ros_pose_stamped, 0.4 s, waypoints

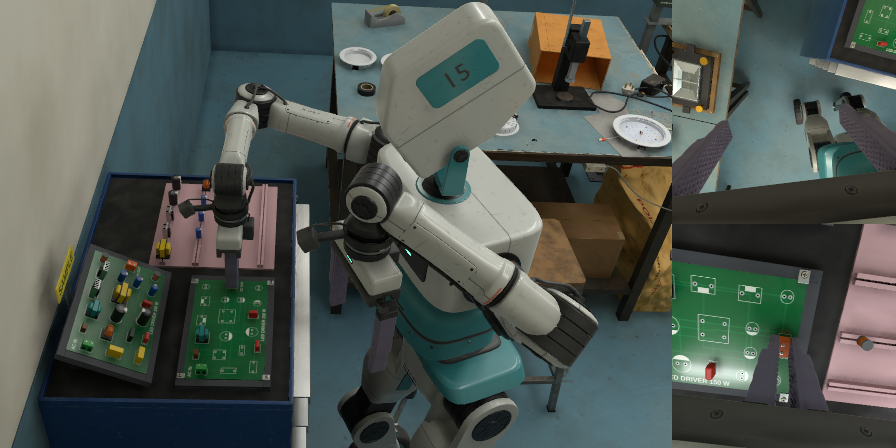R 418 -185 33, 0 0 -100, -38 -92 0, 12. L 364 259 321, 0 0 -100, 0 -100 0, 128. Base. Camera 763 949 1202, -34 -68 -65, -91 40 7
right_pose: {position: {x: 0.4182, y: -0.1848, z: 0.0327}, orientation: {x: 0.981, y: -0.194, z: 0.000, w: 0.000}}
right_gripper: {position: 0.0117}
left_pose: {position: {x: 0.3643, y: 0.2587, z: 0.3215}, orientation: {x: 1.000, y: 0.001, z: 0.000, w: 0.001}}
left_gripper: {position: 0.1280}
base: {forward: 0.0000, left: 0.0000, turn_left: 0.000}

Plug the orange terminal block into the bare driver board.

right_pose: {position: {x: 0.4181, y: -0.1849, z: 0.0255}, orientation: {x: 0.981, y: -0.193, z: 0.000, w: 0.000}}
right_gripper: {position: 0.0247}
